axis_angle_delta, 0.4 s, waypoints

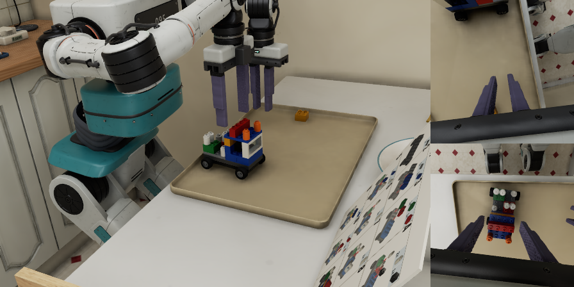R 364 -88 892, 0 0 -100, 19 98 0, 78. L 368 106 836, 0 0 -100, -98 20 0, 24. Base. Camera 744 -976 1310, -39 80 -45, 91 40 -7

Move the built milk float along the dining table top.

right position: 0.1 -0.1 -10.1; rotation: -0.43 0.89 0.17 0.1
left position: 0.0 0.0 0.0
base: 0.0 0.0 0.0
